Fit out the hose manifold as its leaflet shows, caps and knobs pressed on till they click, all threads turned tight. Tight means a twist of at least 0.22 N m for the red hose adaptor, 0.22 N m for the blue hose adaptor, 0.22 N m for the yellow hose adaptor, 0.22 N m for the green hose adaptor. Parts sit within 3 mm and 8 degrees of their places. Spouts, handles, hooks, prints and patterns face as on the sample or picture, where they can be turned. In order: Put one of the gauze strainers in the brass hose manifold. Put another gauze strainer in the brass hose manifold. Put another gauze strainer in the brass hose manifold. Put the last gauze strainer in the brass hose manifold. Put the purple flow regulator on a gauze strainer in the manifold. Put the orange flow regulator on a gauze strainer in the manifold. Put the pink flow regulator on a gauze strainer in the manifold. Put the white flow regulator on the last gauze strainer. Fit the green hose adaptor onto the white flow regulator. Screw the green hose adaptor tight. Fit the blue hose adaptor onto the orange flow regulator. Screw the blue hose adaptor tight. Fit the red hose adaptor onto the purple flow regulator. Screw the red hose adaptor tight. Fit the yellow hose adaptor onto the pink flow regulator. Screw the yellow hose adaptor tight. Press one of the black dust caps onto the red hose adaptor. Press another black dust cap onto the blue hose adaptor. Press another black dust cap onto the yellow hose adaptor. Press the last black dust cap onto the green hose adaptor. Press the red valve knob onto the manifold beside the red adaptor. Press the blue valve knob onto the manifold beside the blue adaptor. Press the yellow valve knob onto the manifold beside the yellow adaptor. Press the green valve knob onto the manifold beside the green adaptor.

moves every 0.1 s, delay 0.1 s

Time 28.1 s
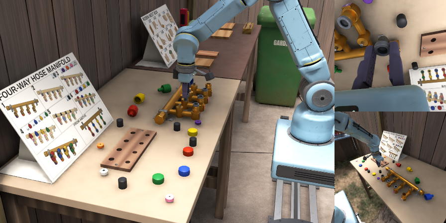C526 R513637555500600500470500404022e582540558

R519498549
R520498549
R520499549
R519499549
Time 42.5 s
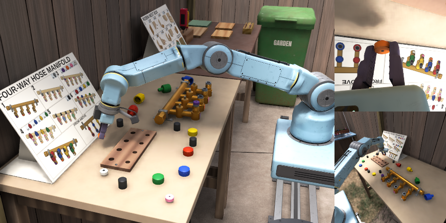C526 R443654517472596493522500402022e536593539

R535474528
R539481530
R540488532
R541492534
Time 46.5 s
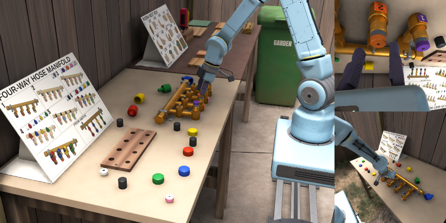C526 R531647588472596493521499402040e597538581

R490479460499506497500
R488488452499505497500
R487495447499505496500
R487498446499505496500e488501480
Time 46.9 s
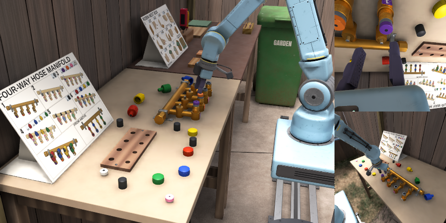C526 R527640573475597495514498401040e598535568

R487501447499505497500e486503483
R487502447499505497500
R487503446499505497500
R487504447499505497500
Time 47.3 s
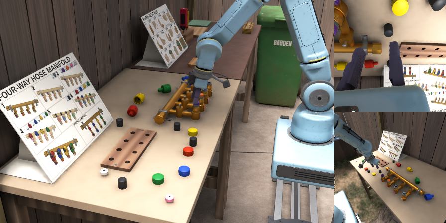C526 R521640547481598496505497400040e592536559

R487504448500504497500
R487505447500504497500
R488505447499505498500
R488505447499505498500
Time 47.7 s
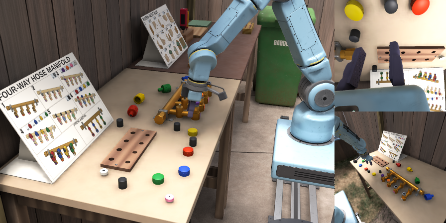C526 R516642524485599497498496400040e583539549

R487504448500504497500
R487505447500504497500
R487505448500505497500
R488505448500505497500
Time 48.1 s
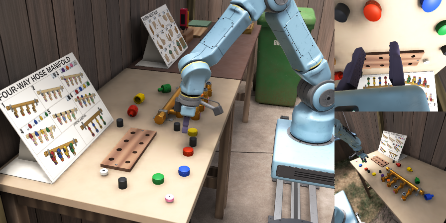C526 R510644500489599498491497400040e574545537

R487506447500505498500
R487507448500505498500
R488508449500505497500
R488509448499505497500
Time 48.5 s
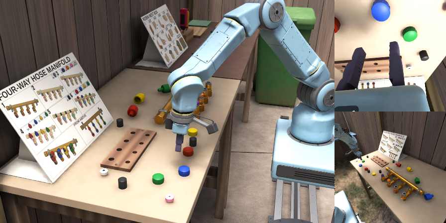C526 R505646478493600499483498401040e567555523

R488512448500505497500
R488515450500505497500
R488520454500505498500
R490523461500505498500
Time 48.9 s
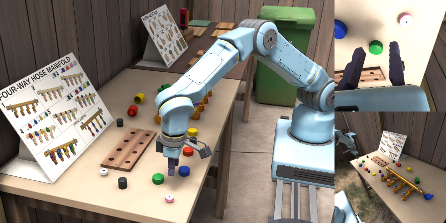C526 R500652455498600500475499403040e559570507

R494521476500504498500
R497516489
R499509497500501500500
hold
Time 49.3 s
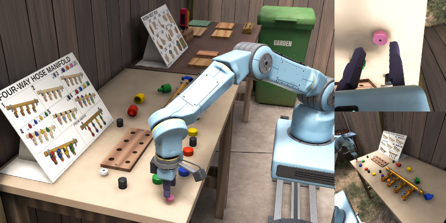C526 R498660446500600500471500404040e556584498

hold
hold
R500506501
R500511501
R500513502
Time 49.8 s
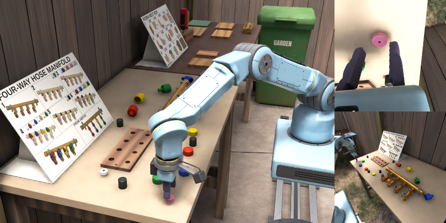C526 R498661446500600500470500405040e555585497

R501511503500500500478
R501507503
hold
hold
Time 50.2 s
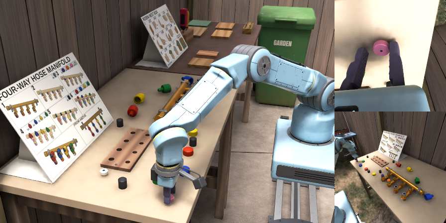C526 R498666447500600500470500405036e555586498

hold
hold
R500500500500500500491
hold
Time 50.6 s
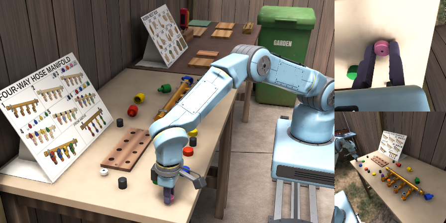C526 R498666447500600500470500405023e555586498

hold
R500492500
R500483501
R502470507
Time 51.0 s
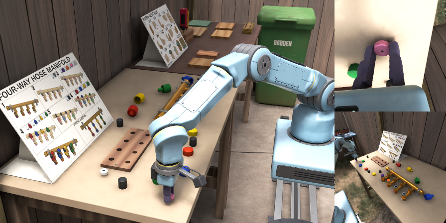C526 R498664447500600500470500405022e555586498

R503461514
R506459527e509464525
R509466538
R510474546
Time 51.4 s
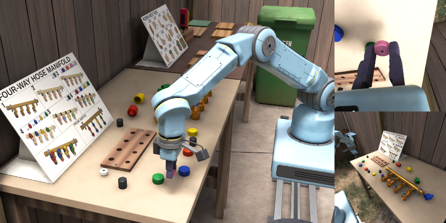C526 R500648456500600500470500405022e558574504

R512480548
R512485551
R512489551
R512492552
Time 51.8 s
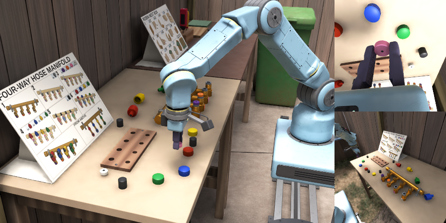C526 R505640478500600500470500405022e565558519

R513493553
R513495553
R512497553
R512498553
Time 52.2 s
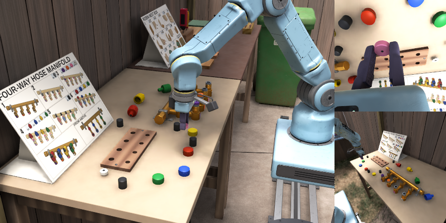C526 R510637501500600500470500404022e572548532

R513498553
R513498553
R512498553
R512498554
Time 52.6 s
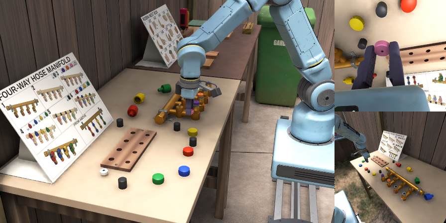C526 R515637521500600500470500404022e579541543

R513498553
R513498553
R513498553
R513499554
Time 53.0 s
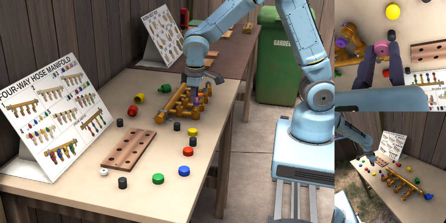C526 R521636547500600500470500404022e586538553

R512499554
R512500553
R513501553
R514502554
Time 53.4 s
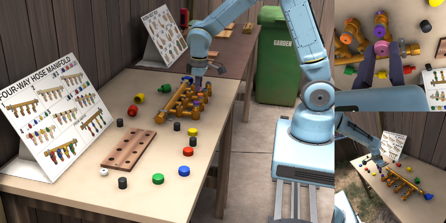C526 R526636571500600500470500404022e590536560

R513503553
R512506553
R513510552
R512515548
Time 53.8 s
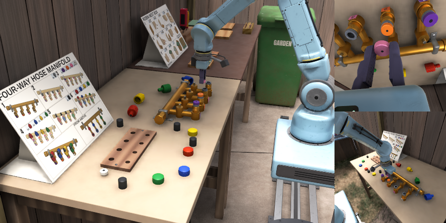C526 R532638594500600499470499405022e591537569

R510519542
R506520527
R503517512
R501509503
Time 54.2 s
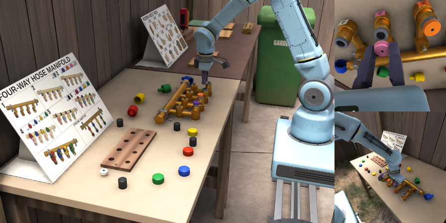C526 R535646609500600499470499404022e588541578

hold
hold
hold
hold
R500505500
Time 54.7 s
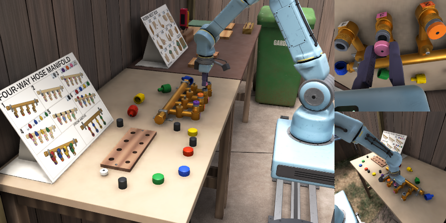C526 R535647609500600500470499405022e587542579

R500511500
R500512500
R500510500
hold
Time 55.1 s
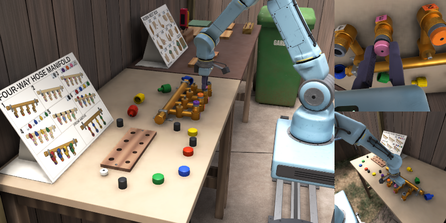C526 R535651609500600500470499405022e585543580

R500502500
hold
hold
R500501499500500499518
hold
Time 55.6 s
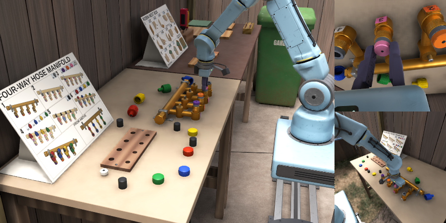C526 R535652609500600500470500405022e585543581

hold
R500500501
hold
hold
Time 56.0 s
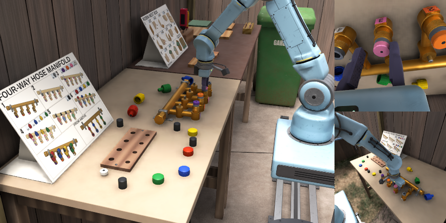C526 R535652609500600500470500405041e584544581

R500496499
R499490496
R495482490500497501500
R490474482499492502500
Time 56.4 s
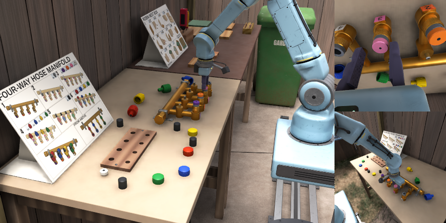C526 R535650609500600500470500405041e585543580

R484474473498488502500
R478482464497487501500
R472491457497487501500
R471496455498487502500
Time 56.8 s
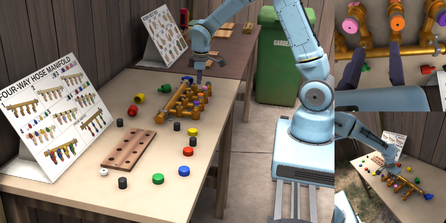C526 R527640595498600496488496401041e588539574

R472498455498487503500
R472499456498488503500
R472501455498489502500
R472503455498489502500
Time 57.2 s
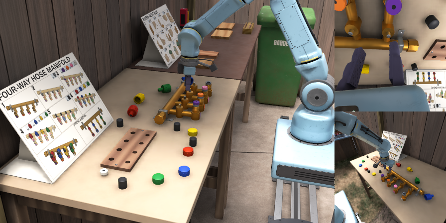C526 R515639575496600493507493400041e583541570

R472504456498489503500
R472503457498489503500
R471503456499489503500
R472504456499489503500
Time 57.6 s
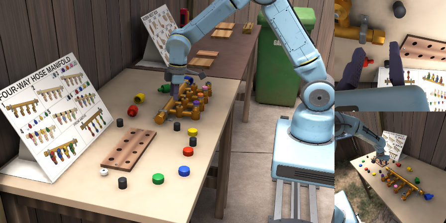C526 R504640558494599490522491403041e575545565

R473504456498489503500
R472504457498489503500
R472504457499490503500
R472504456499490503500
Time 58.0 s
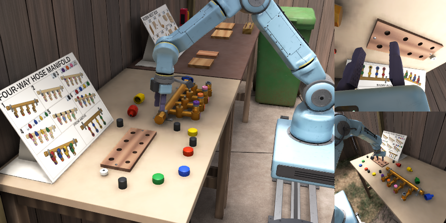C526 R491642536491599486540491409041e565551559

R472504457499489503500
R471505457499489503500
R472505457499489504500
R472506457499489504500
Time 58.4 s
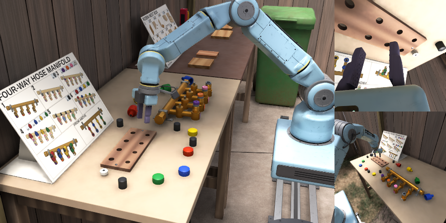C526 R478644517490598483555492417041e555560551

R472507457499489504500
R472509457499489504500
R473510457499488504500
R473513459499488504500
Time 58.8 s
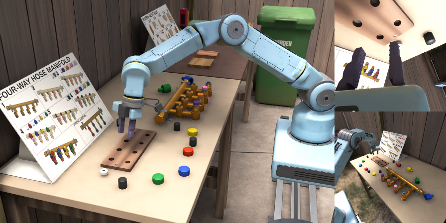C526 R466647498488597480569494428041e545573541

R474517462499488505500
R476522465499488505500
R483523474500490504500
R490521486500493503500
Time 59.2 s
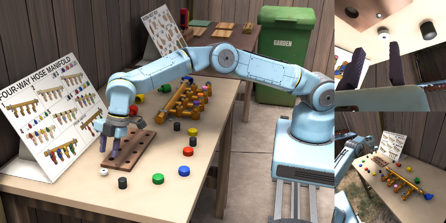C526 R457654484486596477580497441041e537593529

R496512496500496502500
R499505500
hold
R500500500499500501500
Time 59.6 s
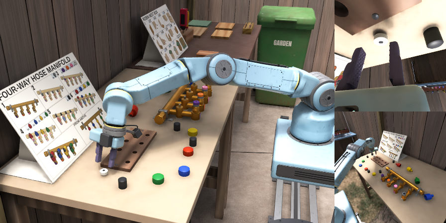C526 R454660480485596476584500446041e535601526

hold
R500499500500500500500
hold
hold
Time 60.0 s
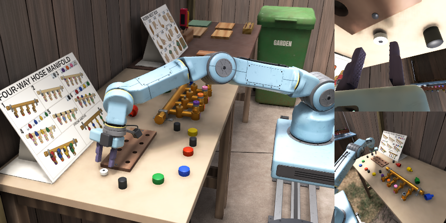C526 R454660480484596475584500447041e535600526

R498506498
R496512496
R496514496
R496512498500500500478
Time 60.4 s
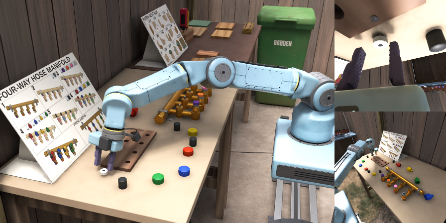C526 R453662479484596475585500447041e535603525

R496507499
hold
R499500501
R500500501
